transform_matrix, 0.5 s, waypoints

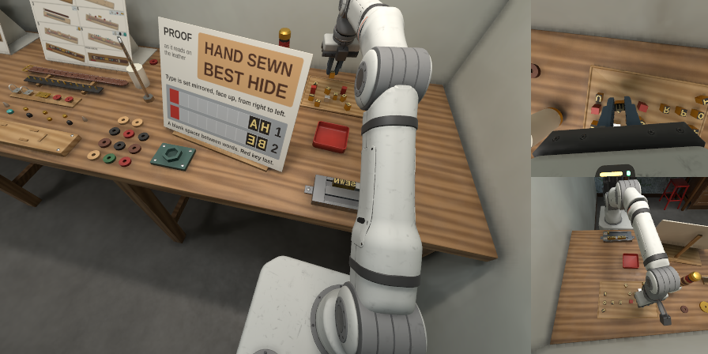R 797 164 79, 20 6 -98, 25 -97 0, 17. Base. Camera -8 171 541, 54 16 -83, 29 -96 0
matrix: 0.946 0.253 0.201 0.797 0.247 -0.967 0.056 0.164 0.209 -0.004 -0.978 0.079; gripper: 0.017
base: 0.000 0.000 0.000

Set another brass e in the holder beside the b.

matrix: 0.727 0.669 0.155 0.633 0.654 -0.743 0.144 0.105 0.211 -0.003 -0.977 0.081; gripper: 0.010
